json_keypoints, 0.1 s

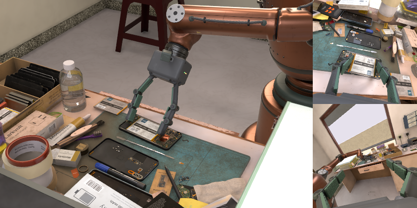R 571 -129 1073, 14 99 -7, 98 -15 -15, 138. L 645 627 791, 37 56 -74, 84 -55 1, 88. Camera 580 1456 1419, 4 -82 -57, -100 -4 -1
{"right": {"points": [555.0, -247.5, 1081.3, 494.1, -117.4, 1084.9, 648.6, -140.4, 1060.8]}, "left": {"points": [599.9, 560.3, 879.8, 689.7, 597.5, 791.2, 599.3, 656.5, 790.0]}}

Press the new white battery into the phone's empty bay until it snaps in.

{"right": {"points": [555.3, -247.6, 1080.9, 494.4, -117.5, 1084.5, 648.8, -140.5, 1060.4]}, "left": {"points": [600.4, 560.5, 875.7, 690.2, 597.6, 787.0, 599.8, 656.6, 785.8]}}
